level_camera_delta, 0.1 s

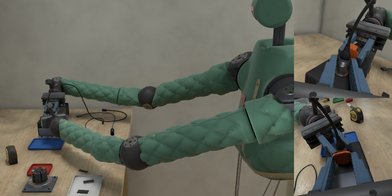R -479 619 1786, 0 38 -92, -100 0 1, 31. L -477 624 1744, -46 4 89, 89 0 46, 24. Camera 723, 0 30 95, 100 1 0

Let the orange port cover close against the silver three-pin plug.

R501499500500500500492 L509495481
